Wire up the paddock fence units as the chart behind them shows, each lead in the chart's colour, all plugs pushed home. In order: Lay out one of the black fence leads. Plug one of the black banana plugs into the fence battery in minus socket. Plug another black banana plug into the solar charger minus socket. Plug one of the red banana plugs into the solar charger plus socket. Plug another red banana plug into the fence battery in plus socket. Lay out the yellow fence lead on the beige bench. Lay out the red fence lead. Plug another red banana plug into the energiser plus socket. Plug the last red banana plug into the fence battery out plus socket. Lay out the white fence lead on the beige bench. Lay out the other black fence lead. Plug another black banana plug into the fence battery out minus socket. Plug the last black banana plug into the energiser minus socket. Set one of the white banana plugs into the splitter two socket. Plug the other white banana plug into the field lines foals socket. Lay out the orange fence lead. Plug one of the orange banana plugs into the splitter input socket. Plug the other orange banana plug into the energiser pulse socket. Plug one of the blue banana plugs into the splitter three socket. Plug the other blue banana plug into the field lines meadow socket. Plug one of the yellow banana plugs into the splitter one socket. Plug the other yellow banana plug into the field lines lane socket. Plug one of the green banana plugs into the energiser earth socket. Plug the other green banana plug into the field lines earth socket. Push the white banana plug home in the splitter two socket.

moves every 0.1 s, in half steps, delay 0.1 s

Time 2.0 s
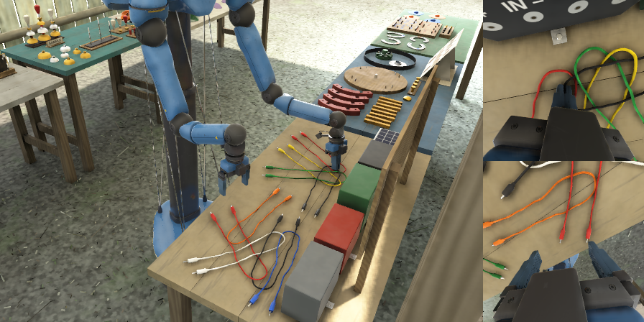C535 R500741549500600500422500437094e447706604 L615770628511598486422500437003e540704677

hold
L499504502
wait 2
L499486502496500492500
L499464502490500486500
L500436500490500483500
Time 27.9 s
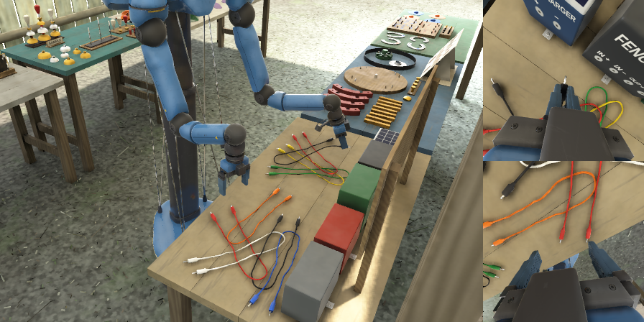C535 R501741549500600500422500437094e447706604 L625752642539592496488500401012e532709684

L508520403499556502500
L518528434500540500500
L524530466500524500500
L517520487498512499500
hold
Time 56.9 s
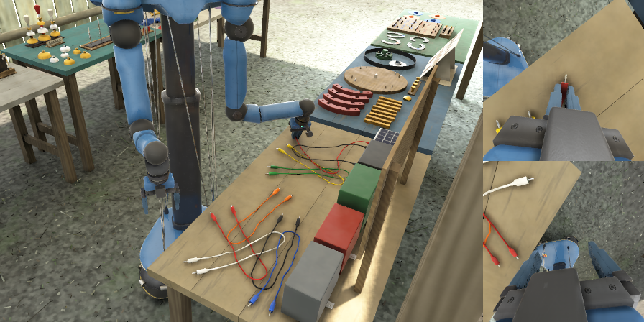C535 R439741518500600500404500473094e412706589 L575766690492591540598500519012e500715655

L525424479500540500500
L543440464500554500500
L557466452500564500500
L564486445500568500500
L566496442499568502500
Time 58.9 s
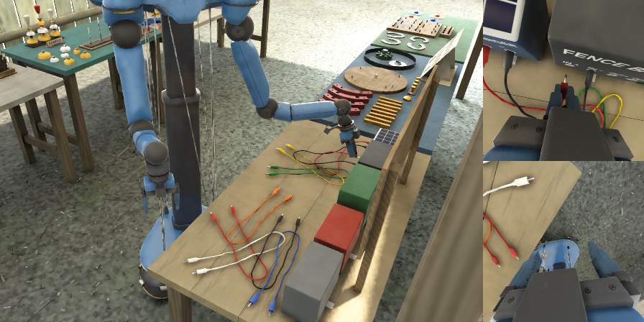C535 R439741518500600500404500473094e412706589 L635758633534592481452500412012e535708652

hold
hold
hold
L506500495
L514500490
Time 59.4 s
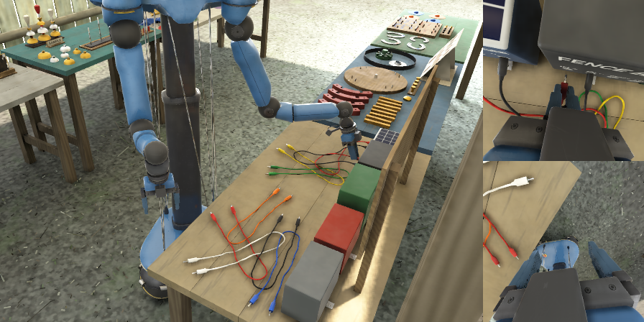C535 R439741518500600500404500473094e412706589 L636758632534592481451500413012e536708652

L518500488
L518500488
L521498488498500499500
L525498486
L528498485498500496500
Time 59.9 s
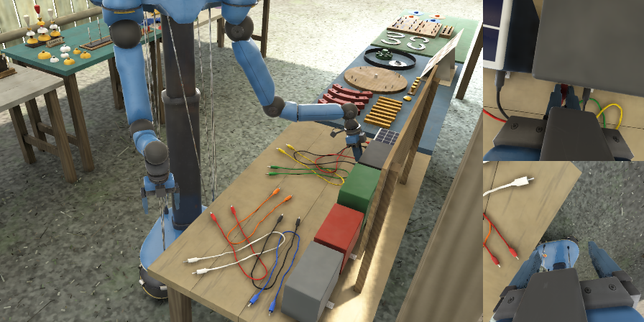C535 R439740518500600500404500473094e412706589 L640758629533592481451500413012e541706650

L530498482497500493500
L529498484496500492500
L527498487
L513498495498500496500
L500498500500500497500
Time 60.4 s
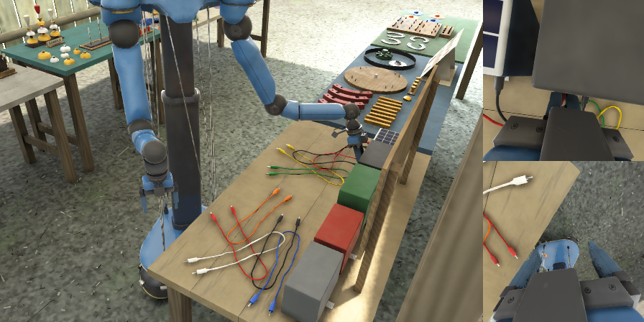C535 R438740518500600500404500473094e411706589 L641758629533592480451499413012e544704650

L497500500501500498500
hold
hold
hold
L498500499498500499518
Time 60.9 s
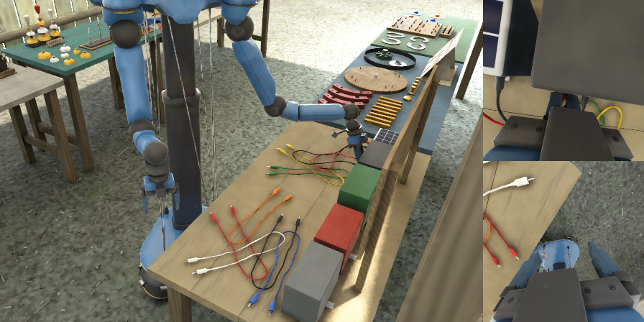C535 R439740518500600500404500473094e412706589 L641758629534592481451500413012e542705650

hold
hold
L500498500
L499494502
L495478504502498504500
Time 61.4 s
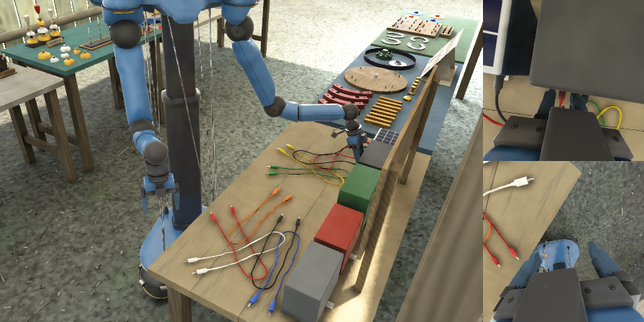C535 R439741518500600500404500473094e412706589 L641758629534592481451500413030e542705650

L486462500503494507500
L466458476504490508500
L441468448506486512500
L428486426507484515500
L423504415505484513500
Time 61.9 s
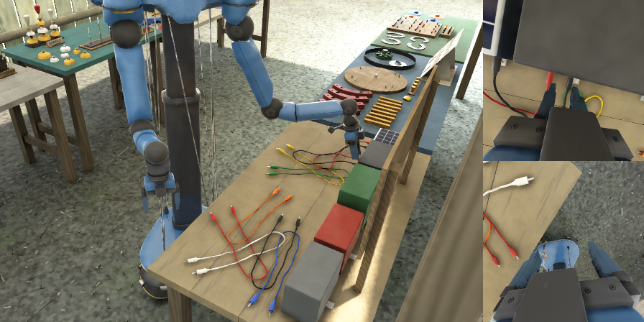C535 R439740518500600500404500473094e412706589 L632750622528595487459500409030e539706647

L424516414505484513500
L426522418505486513500
L438522429503488512500
L451520445503490510500
L472510470501494506500
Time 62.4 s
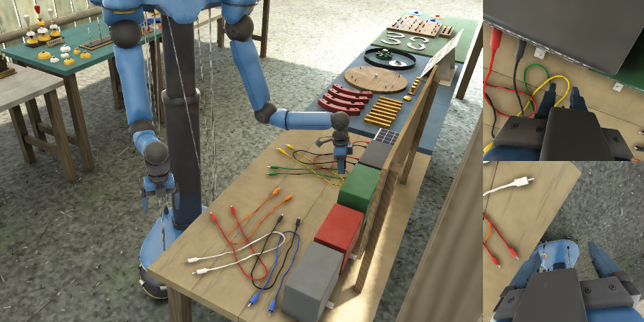C535 R439741518500600500404500473094e412706589 L613754600518598495472500404030e532708640

hold
hold
L500500500
L500502500500500500492
L501518498500490500500
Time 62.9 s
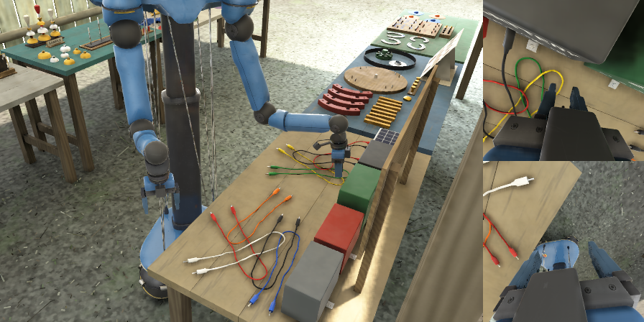C535 R439740518500600500404500473094e412706589 L610755598517598495473500404030e531708639

L503536500500480500500
L503548500500480500500
L503550500498484499500
L503544500498490499500
L500534500500496500478
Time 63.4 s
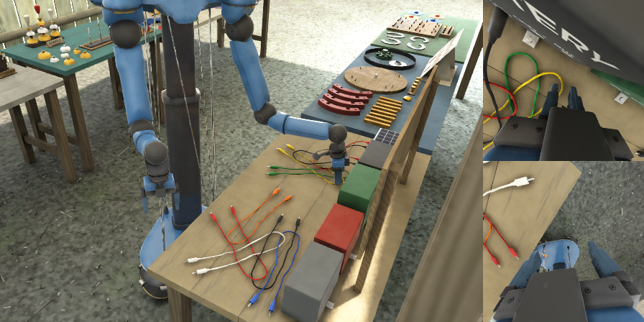C535 R439741518500600500404500473094e412706589 L611766597518598498488500401022e531708638

L500518500
hold
hold
hold
hold
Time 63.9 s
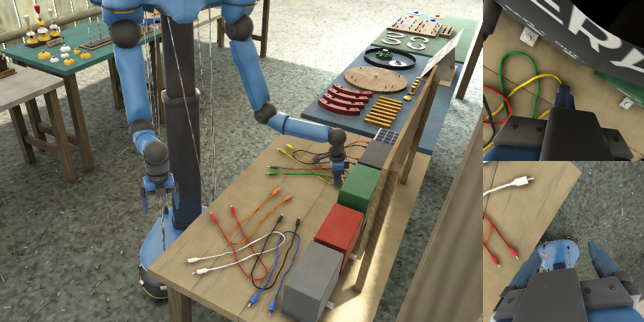C535 R439740518500600500404500473094e412706589 L611769597518598498489500401000e531708638

L498494499
L498484499499500502522
L500486500
hold
hold
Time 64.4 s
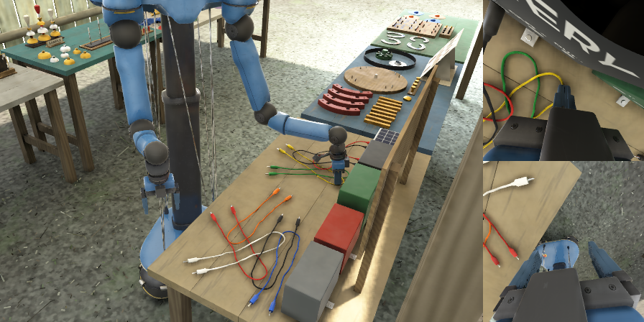C535 R439741518500600500404500473094e412706589 L611767597517599498488500401007e531708638

hold
hold
L500500500
L500508500
L500516500
L500516500
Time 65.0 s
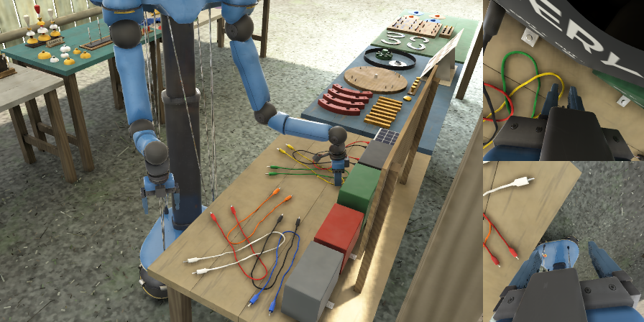C535 R439741518500600500404500473094e412706589 L611768597517599498489500401022e531708638

L500510500500500500478
L500504500
hold
hold
hold
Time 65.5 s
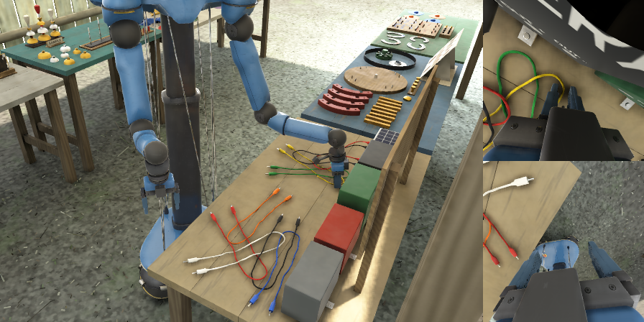C535 R439740518500600500404500473094e412706589 L611770597517599498489500401022e531708638

hold
hold
hold
L501484498494500491500
L501460498490500483500
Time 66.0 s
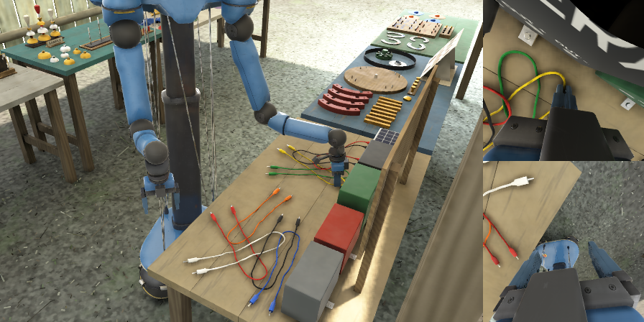C535 R439741518500600500404500473094e412706589 L611770597518598497488499401004e531708638

L499434502490500483500
L499414502492500484500
L499404502490500483500
L500404500489500485500
L500404500490502486500
